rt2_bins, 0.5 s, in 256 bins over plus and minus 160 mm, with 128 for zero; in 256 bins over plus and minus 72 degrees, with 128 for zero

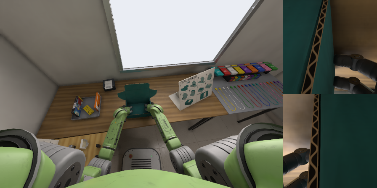R 528 -95 17, 59 9 -80, -8 100 5, 6, tips 19 -13 128, 18 9 126, -18 10 127, -18 -12 127. L 509 126 17, 60 -5 -80, 1 100 -6, 6, tips 18 11 129, 18 -11 129, -18 -10 129, -18 12 130. Base. Camera 96 -2 836, 58 -1 -82, -2 -100 0

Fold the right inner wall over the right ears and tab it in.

0 129 127 149 128 128 128 250 128 125 129 128 130 128 128 134 130 128 122 130 127 129 133 129 128 137 247 128 130 129 128 125 130 128 125 130 128 133 130 128 128 128
